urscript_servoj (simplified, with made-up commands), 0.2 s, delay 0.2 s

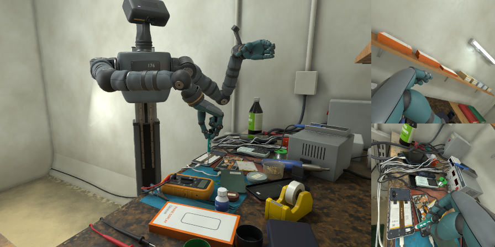R joints 81 -7 -84 58 105 -61 -40, 399 199 121, -6 2 -100, -16 99 3, 1, tips 14 38 124, 24 55 126, 6 53 125, -10 43 56, -22 41 51. L joints -27 48 86 132 88 -64 70, 322 388 411, 79 -56 -24, -61 -76 -23, 96, tips 15 12 123, 21 -106 124, 4 -106 125, -13 -107 122, -28 -104 102. Torso joints 689. Camera 1174 -46 342, -96 20 -22, 20 98 -1
right: servoj([1.4079, -0.1275, -1.4714, 1.0093, 1.8367, -1.0688, -0.6990])
right: rq_move(251)
right: set_thumb([0.014, 0.038, 0.124])
right: set_index([0.024, 0.055, 0.126])
right: set_middle([0.006, 0.053, 0.125])
right: set_ring([-0.010, 0.043, 0.056])
right: set_little([-0.022, 0.041, 0.051])
left: servoj([-0.4717, 0.8303, 1.5069, 2.2977, 1.5284, -1.1162, 1.2224])
left: rq_move(0)
left: set_thumb([0.015, 0.012, 0.123])
left: set_index([0.021, -0.106, 0.124])
left: set_middle([0.004, -0.106, 0.125])
left: set_ring([-0.013, -0.107, 0.122])
left: set_little([-0.028, -0.104, 0.102])
set_torso([0.689])

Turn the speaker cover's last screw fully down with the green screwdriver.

right: servoj([1.5177, 0.0071, -1.6600, 1.4189, 1.3999, -0.8061, 0.3107])
right: rq_move(255)
right: set_thumb([0.015, 0.046, 0.121])
right: set_index([0.022, 0.050, 0.124])
right: set_middle([0.006, 0.051, 0.124])
right: set_ring([-0.010, 0.043, 0.057])
right: set_little([-0.022, 0.042, 0.051])
left: servoj([-0.4719, 0.8369, 1.5103, 2.2941, 1.5295, -1.1186, 1.2258])
set_torso([0.687])
